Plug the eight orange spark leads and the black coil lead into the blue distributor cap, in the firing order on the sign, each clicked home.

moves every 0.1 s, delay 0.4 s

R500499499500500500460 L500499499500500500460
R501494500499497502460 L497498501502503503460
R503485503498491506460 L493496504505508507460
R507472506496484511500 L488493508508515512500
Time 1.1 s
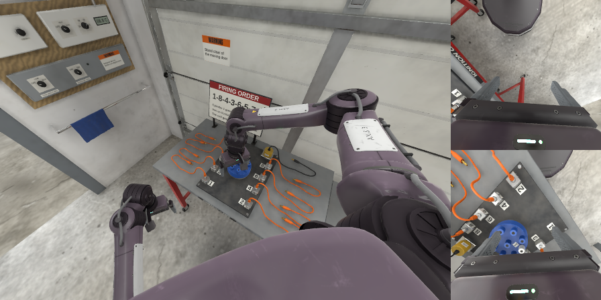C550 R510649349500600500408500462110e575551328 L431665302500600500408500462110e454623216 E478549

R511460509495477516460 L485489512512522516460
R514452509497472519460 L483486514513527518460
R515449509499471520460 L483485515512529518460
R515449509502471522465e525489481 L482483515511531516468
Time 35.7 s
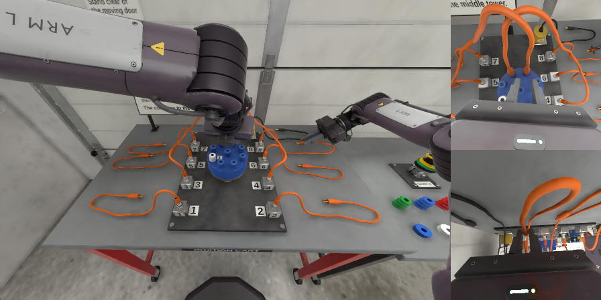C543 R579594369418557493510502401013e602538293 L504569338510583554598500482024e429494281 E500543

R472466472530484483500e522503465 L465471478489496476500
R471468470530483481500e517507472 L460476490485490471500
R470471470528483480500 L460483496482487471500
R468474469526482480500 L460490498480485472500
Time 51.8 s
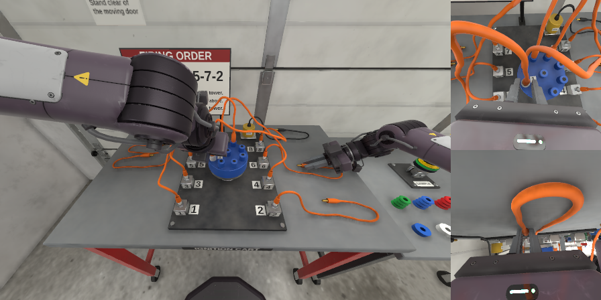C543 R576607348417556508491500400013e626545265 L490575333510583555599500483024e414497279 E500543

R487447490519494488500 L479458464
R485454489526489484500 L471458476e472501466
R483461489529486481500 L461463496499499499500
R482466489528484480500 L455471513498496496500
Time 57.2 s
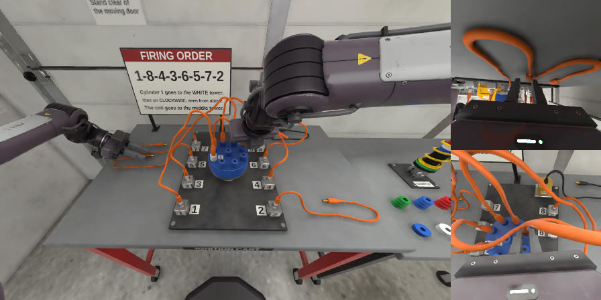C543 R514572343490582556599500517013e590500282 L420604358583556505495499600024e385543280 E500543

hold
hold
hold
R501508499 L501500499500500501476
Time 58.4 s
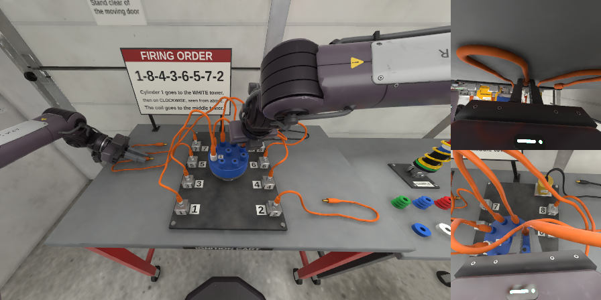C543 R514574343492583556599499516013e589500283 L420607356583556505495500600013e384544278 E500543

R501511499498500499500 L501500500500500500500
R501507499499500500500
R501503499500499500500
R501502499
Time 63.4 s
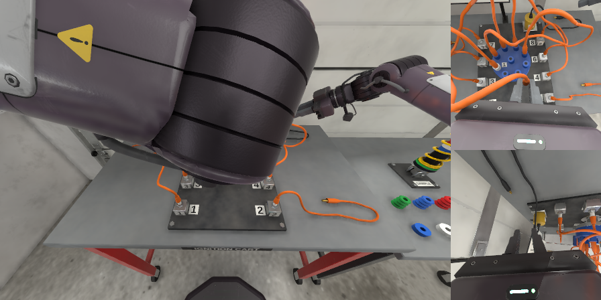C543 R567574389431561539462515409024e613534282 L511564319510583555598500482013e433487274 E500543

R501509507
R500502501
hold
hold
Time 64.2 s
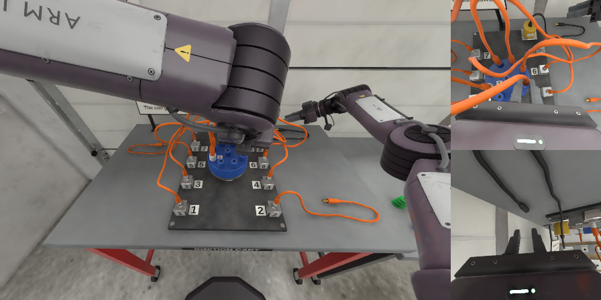C543 R570592407426556536456500410024e591545302 L514568332510583555598500482013e436490279 E500543

hold
R498499497 L498499499
R497498496 L497500499
hold
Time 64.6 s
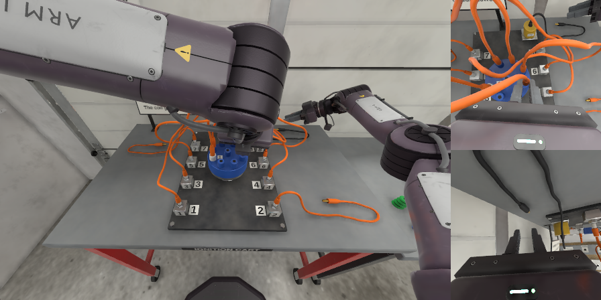C543 R570592407426556536456500410024e591545301 L514568332510583555598500482013e436490279 E500543

hold
hold
R497506499500500500510 L499501498
R496513499 L499503498
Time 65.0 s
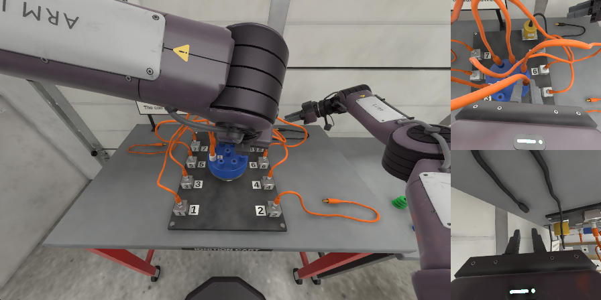C543 R569592406426556536456500410024e592545301 L513568332510583555598500482013e436490279 E500543

R496517499500501500500 L500505499
R497517500 L500505499
R497517499 L499505499
R496515499 L499505499
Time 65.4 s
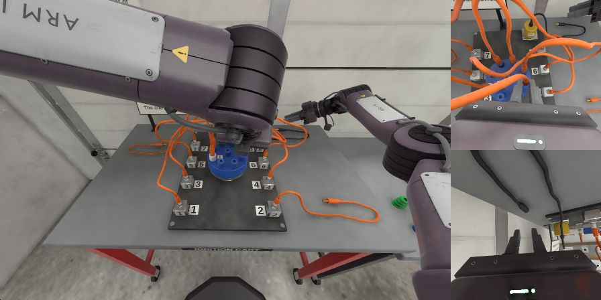C543 R569594407426556536456500410024e591547302 L513569332510583555598500482013e436491279 E500543

R497515498 L499506499499500500500
R498513498 L499507498
R499508498
hold
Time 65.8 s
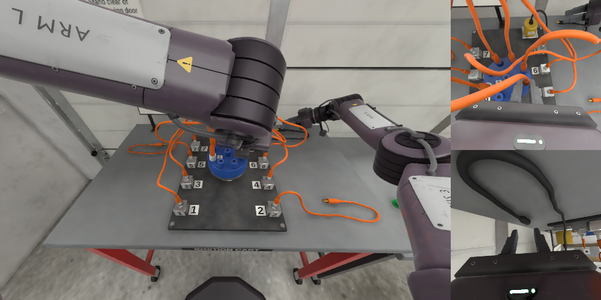C543 R568602407426556537455500411034e589551302 L513571332510583555598500482013e437491280 E500543

L499507499
R499500498500500500500
R499500498500500500466
L499510499497500500500
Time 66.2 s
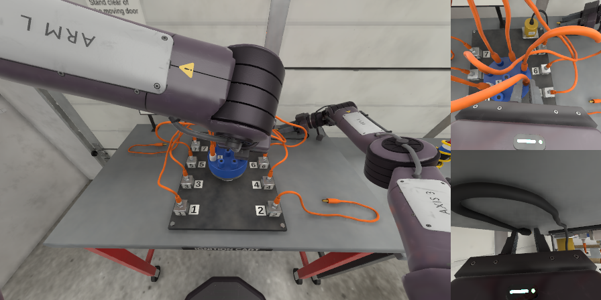C543 R568607408426556537455500411034e588554303 L513572333510582556598500483013e437492281 E500543

L499512499
L499511498498501502500
L499509498498501503500
L499509499497500502500
L499511499496500500500
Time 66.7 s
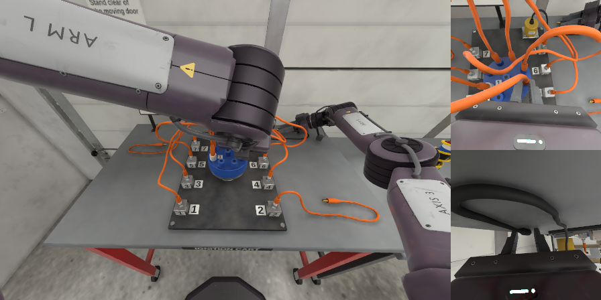C543 R568607408426556537455500411033e588554304 L513572333510583555599499483013e437492282 E500543

L499514499
L499516499
L499513499
L499512499
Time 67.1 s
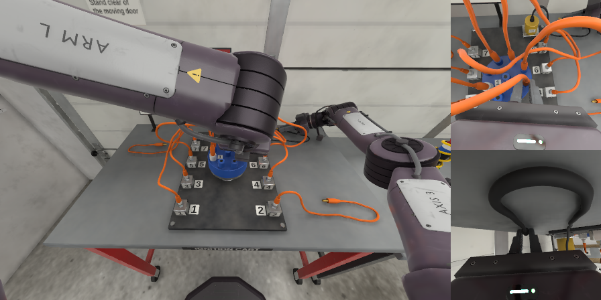C543 R568607408426556537455500411013e588554304 L513574333509583555598501483013e438492282 E500543

L499508499498501501500
L499503499500501500500
hold
L499502499
hold
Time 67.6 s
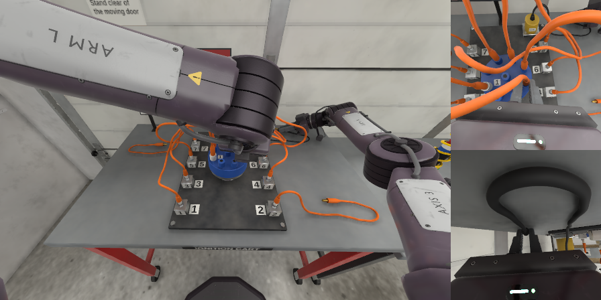C543 R568607408426556537455500411013e588554304 L513575333509583555599500483013e438493283 E500543

hold
L499499499500500500500
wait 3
L499500499500500500511
hold
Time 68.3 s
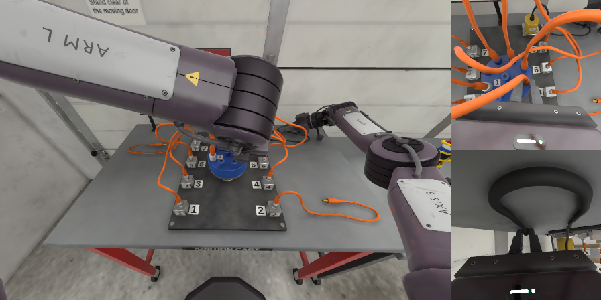C543 R568607408426556537455500411013e588554303 L513575333510583555598500482013e437493282 E500543

hold
hold
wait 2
R498497496 L499496497
R498487490 L497489490
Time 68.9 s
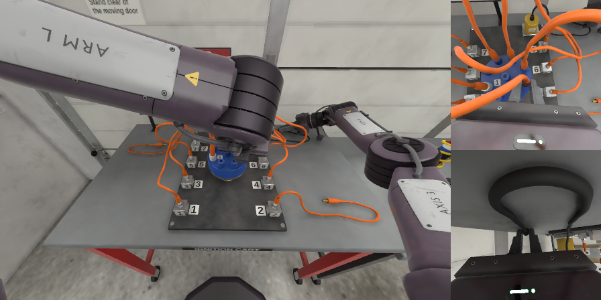C543 R568607408426556537455500411013e588554303 L513575332510583555598500482023e437493282 E500543

R498473482 L495480480
R496459472502500498500 L492471467500500500500
R494454465504499495500 L486465462
R491455461510494488500 L479462467
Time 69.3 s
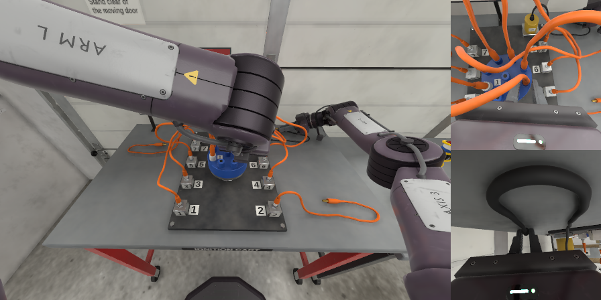C543 R567605406426556537455500411013e592551300 L513573330510583555598500482024e436492280 E500543

R488460462516489482500 L471461477e467494474
R487465464520485478500 L459466493e459501476
R487470465522483476500 L449474506499499499500e453511482
R487472466521481475500 L445484515498497496500e449520488
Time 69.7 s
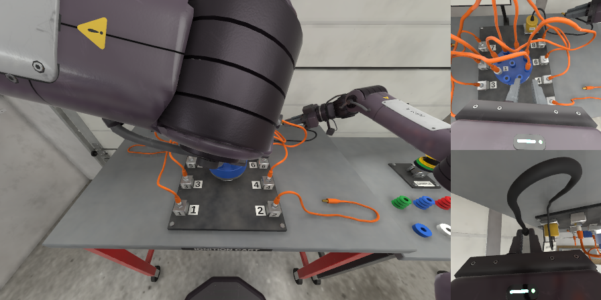C543 R566586393430559540458512410013e611541285 L507558317510583555598500482024e427487272 E500543

R487474466520480474500 L445491518497493491500e448528490
R486475465519479474500 L449497520494487483500e449537492
R485477464518479473500 L454502521490482476500e453543493
R484478464517479473500 L458505523487480473500e460543494
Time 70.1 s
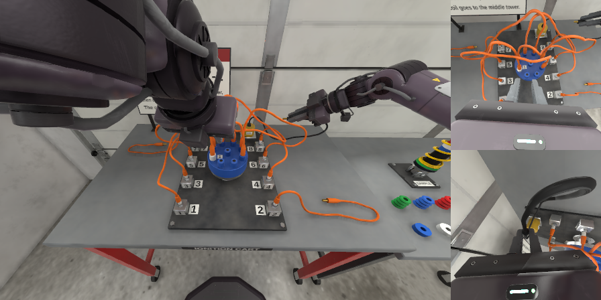C543 R561572378443568546492551414013e620533272 L487547318511583554599497484024e407491263 E500543

R483479463515478473500 L462506524486480473500
R482480463513477472500 L465508525485480474500
R481482463512477472500 L467510526482480475500
R480483463511477472500 L469511528480480476500
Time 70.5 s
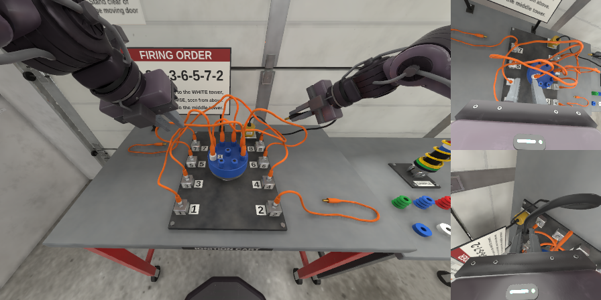C543 R555562362457575551541566437013e623528264 L466547328527584546593464511024e386509259 E500543

R479485464509476472500 L470513529479481478500
R476486464507476472500e480463496 L472514529478481479500
R473487462506476472500e475457492 L474516529477481479500
R468488458505479475500e472461496 L475518529475483480500
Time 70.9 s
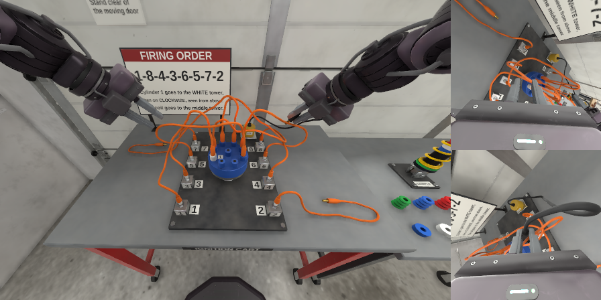C543 R549555348470579553579552467013e621522262 L453551338545581537568442545024e379521257 E500543

R462491457503484481500e469465500 L477520529474484481500
R456496460501491490500e466469503 L479523530472484483500
R452503464e465473507 L480527530472486484500
R452515472499499500500e462478513 L483532531475489486500e538499548
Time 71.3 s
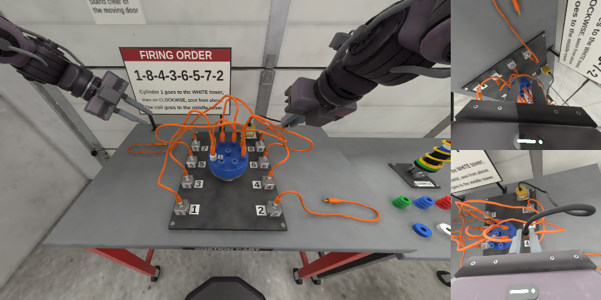C543 R538549331486582555599514505013e614507260 L441558351563574525530448580024e379527261 E500543

R455525484e460484520 L484537530479493489500e544506549
R467533507e466495527 L487540527488497493500
R480536530e475505532 L491541522495499496500
R488529545e482511532 L496534514
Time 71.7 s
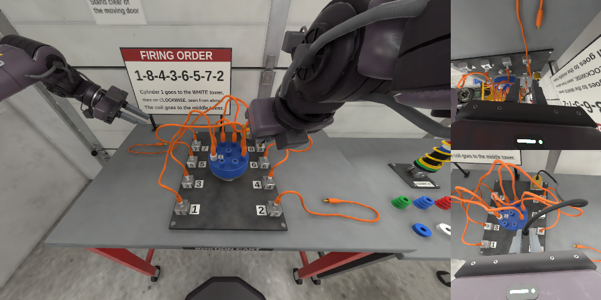C543 R518549315491583556599499517013e599493261 L431570365578562510501483599024e387527277 E500543

R492518550e485512527 L499523507
R495509540e489509519 L500510502
R498503527
R500500514
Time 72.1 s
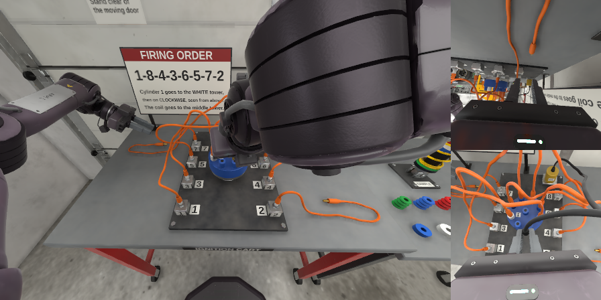C543 R505564321491583554598499518013e584489271 L426588376583556503496501600024e403534294 E500543

hold
hold
hold
L501500498
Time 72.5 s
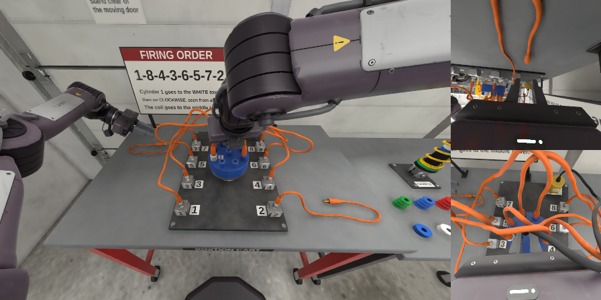C543 R502567336491583555598500517013e579493279 L425592377583555504495500600024e405539297 E500543

hold
hold
hold
hold
hold
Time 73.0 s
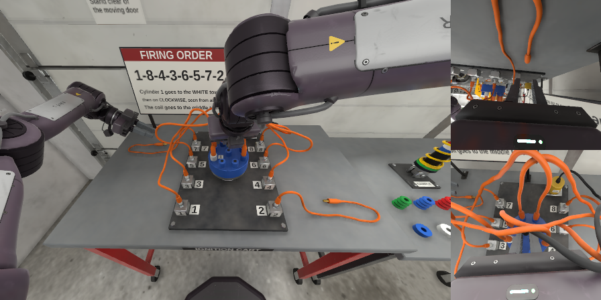C543 R502568337491583555598500517013e578493279 L425592378583556504495500600024e405539297 E500543

R502499500 L503498498
R503500500 L504498498
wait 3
R500502498 L502506498
R501505498 L504513498
